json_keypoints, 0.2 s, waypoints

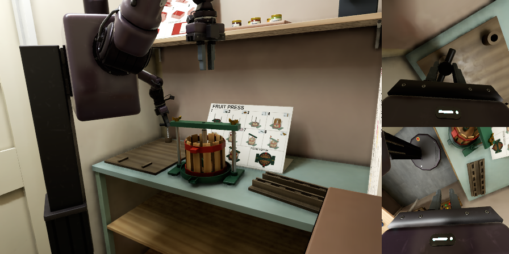R 334 -140 481, 0 0 -100, 99 12 0, 20. L 493 667 129, 26 -2 -97, -8 -100 0, 33. Base. Camera -76 -865 495, 42 88 -23, 90 -44 -5
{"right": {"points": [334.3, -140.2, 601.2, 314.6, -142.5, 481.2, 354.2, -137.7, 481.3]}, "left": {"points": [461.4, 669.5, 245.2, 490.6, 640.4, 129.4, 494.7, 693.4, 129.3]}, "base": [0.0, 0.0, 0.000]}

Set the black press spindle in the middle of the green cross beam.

{"right": {"points": [333.1, -141.1, 601.4, 313.4, -143.0, 481.4, 353.0, -138.3, 481.4]}, "left": {"points": [464.0, 660.0, 285.8, 494.5, 647.4, 170.0, 496.0, 667.3, 169.9]}, "base": [0.0, -0.1, 0.000]}
